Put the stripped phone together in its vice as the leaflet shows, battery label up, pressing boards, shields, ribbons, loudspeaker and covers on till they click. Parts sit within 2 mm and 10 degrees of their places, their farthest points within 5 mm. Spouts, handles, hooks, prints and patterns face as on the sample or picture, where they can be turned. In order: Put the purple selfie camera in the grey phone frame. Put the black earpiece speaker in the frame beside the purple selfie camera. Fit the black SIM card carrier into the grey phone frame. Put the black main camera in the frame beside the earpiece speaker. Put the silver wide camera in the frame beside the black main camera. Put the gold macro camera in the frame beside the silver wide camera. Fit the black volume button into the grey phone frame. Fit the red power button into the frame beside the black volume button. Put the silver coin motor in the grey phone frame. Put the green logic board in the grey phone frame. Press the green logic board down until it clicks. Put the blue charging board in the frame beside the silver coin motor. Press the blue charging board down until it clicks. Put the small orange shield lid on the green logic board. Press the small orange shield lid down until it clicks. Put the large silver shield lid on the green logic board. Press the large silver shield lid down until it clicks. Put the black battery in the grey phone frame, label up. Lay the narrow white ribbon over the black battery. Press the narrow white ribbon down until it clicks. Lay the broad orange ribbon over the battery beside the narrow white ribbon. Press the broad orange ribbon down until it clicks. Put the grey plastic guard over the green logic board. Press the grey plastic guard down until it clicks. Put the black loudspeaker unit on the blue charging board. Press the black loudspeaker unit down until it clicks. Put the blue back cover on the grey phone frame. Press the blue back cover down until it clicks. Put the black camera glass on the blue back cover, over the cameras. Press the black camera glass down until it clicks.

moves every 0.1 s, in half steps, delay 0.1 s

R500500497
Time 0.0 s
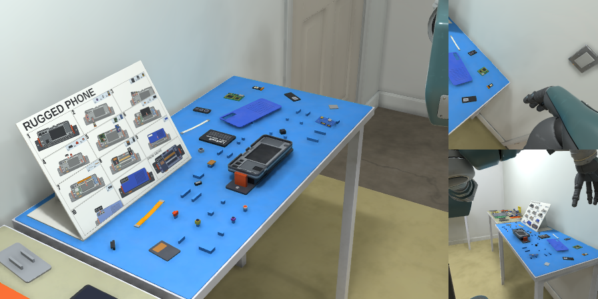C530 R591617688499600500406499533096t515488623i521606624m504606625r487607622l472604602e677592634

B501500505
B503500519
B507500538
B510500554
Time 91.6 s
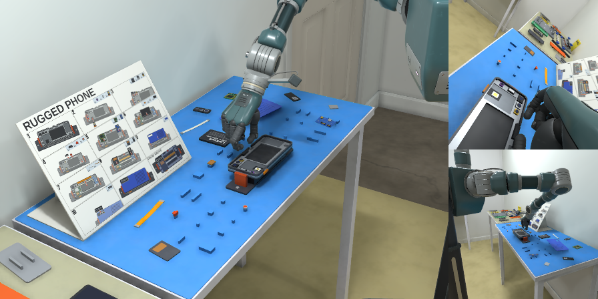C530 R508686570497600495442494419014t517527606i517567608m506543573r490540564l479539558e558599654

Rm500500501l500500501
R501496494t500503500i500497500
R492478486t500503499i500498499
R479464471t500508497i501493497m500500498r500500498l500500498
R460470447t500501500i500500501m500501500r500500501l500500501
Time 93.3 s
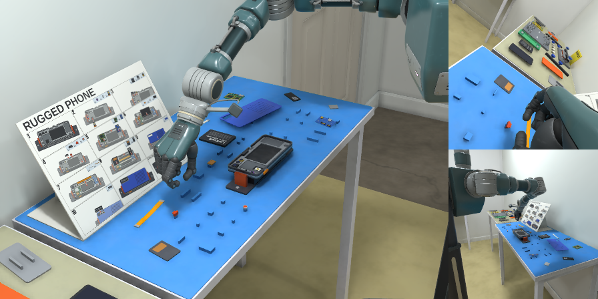C530 R471683522496600495442493419008t518531606i518564608m506543574r490540566l478539560e529605607

R490562485e501548470
R498538497e502526486
hold
hold
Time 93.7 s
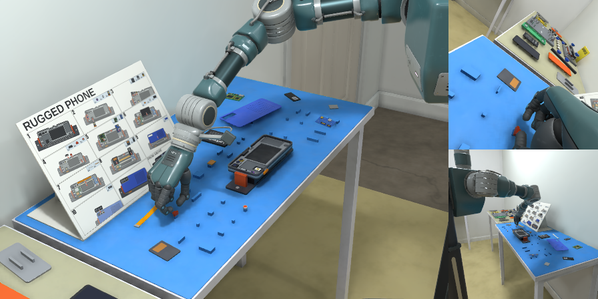C530 R468695517496600494442493419008t518531606i518564608m506543574r490540566l478539560e529615600

hold
R500502500
hold
R502504499
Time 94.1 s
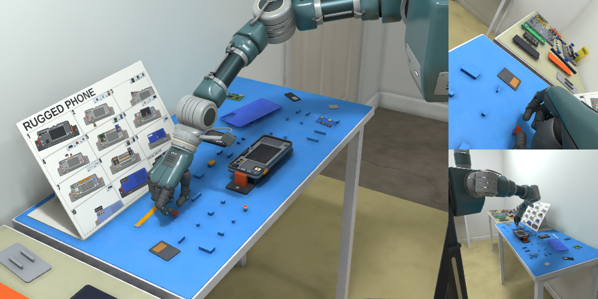C530 R467695517495600494442492419008t518531606i518564608m506543574r490540566l478539560e529615600

R504508499
R504514499
R502516499
R502512499
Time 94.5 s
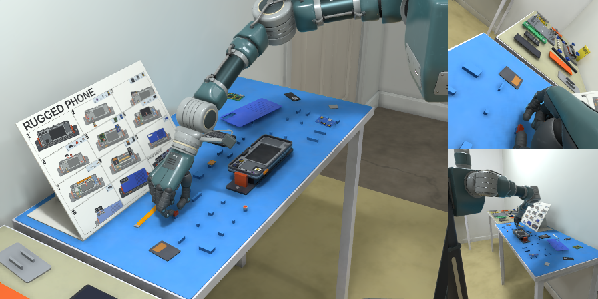C530 R468697517495600494442492419008t518531606i518564608m506543574r490540566l478539560e529616600

R502506499
hold
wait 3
Rt500505500i500495500
hold
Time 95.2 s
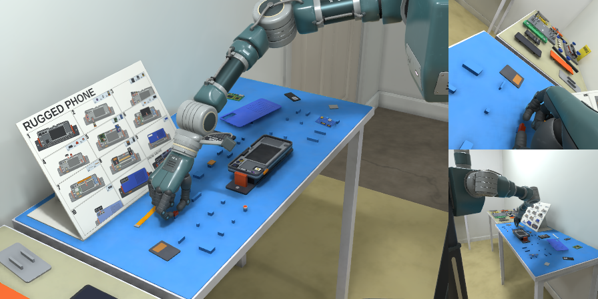C530 R467698517495600494442492419008t518531606i518564608m506543574r490540566l478539560e529617599

Ri501494500
Ri501494500
Rt500498499i500498499
Rt500501498i500497497m500500498r500500498l501500498
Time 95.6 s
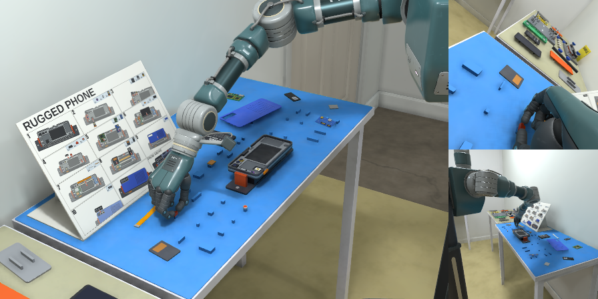C530 R467698517495600494442492419002t518534607i519558609m506543574r490540566l478539560e529617599

Rt500503497i500497497m500500497r500500497
Rt501505498i501496498m500500497r500500497l501500497
Rm500500497r500500497
Rm500500497r500500497l501500498
